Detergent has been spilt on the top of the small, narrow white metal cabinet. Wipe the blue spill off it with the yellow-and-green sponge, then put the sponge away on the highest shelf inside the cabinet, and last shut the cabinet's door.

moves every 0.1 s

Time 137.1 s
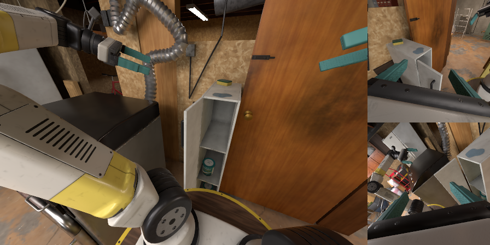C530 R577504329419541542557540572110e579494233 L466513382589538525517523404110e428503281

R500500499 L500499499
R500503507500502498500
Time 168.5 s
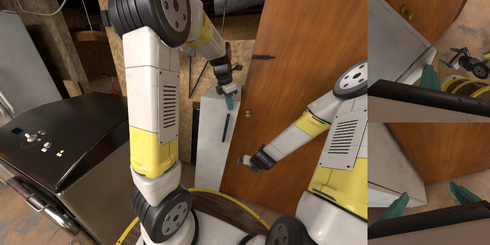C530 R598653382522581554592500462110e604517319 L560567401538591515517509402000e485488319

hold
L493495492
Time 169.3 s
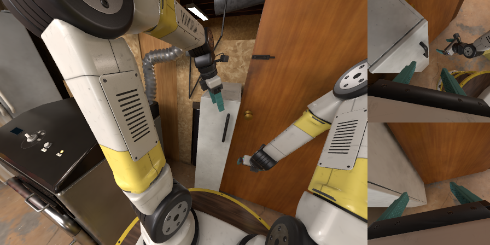C530 R598653382522581554592501462110e604517319 L539558387539591516517510402067e466487301

L461485484499501499540
L470489488500500500524
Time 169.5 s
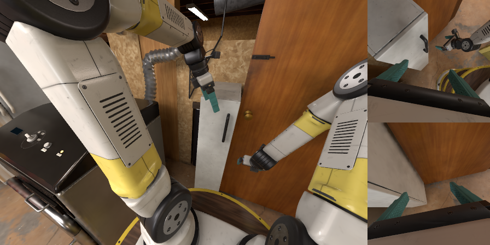C530 R598653382522581554592501462110e604517319 L530554384540590516517510402107e460488296

L480492491500500500500
L490496495
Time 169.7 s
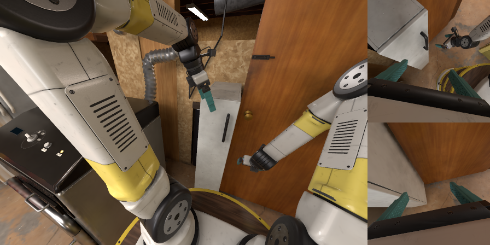C530 R598653382522581554592500462110e604517319 L525552382541590516517510402110e458488293

hold
hold
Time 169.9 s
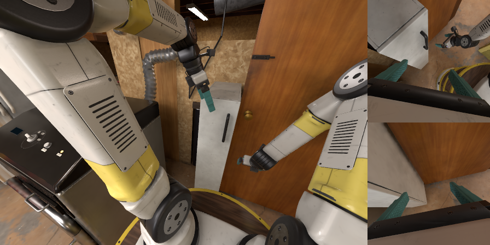C530 R598653382522581554592500462110e604517319 L525552382540590516517510402110e457488292

hold
hold
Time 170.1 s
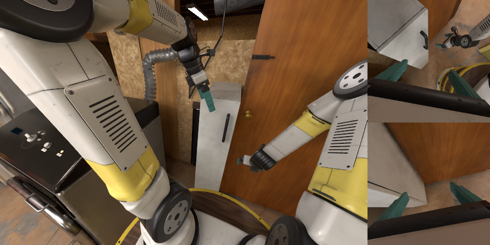C530 R598653382522581554592500462110e604517319 L525552382540590516517509402110e458488292

hold
hold
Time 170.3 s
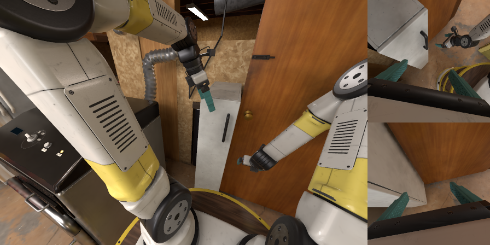C530 R598653382522581554592500462110e604517319 L525552382540590516517509402110e458488292

hold
hold
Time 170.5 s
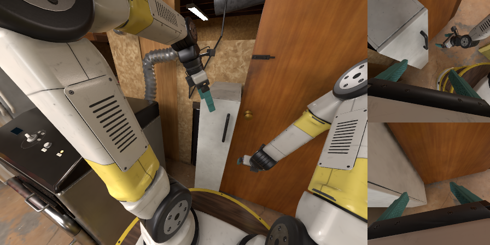C530 R598653382522581554592500462110e604517319 L525552382540590516517509402110e458488292

hold
hold
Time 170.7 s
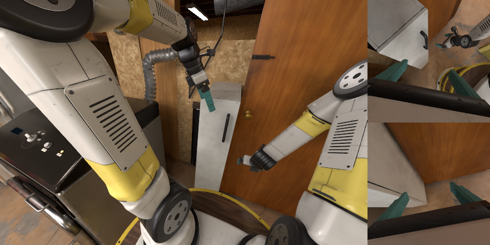C530 R598653382522581554592500462110e604517319 L525552382540590516517509402110e458488292

hold
hold
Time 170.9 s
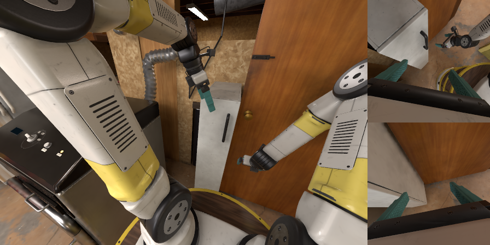C530 R598653382522581554592500462110e604517319 L525552382540590516517509402110e458488292

hold
hold
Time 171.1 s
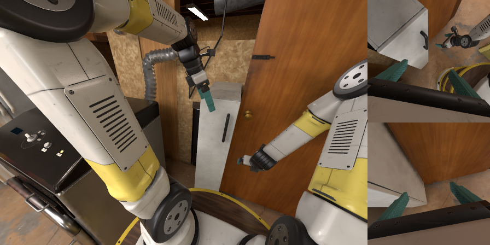C530 R598653382522581554592500462110e604517319 L525552382540590516517509402110e458488292

done
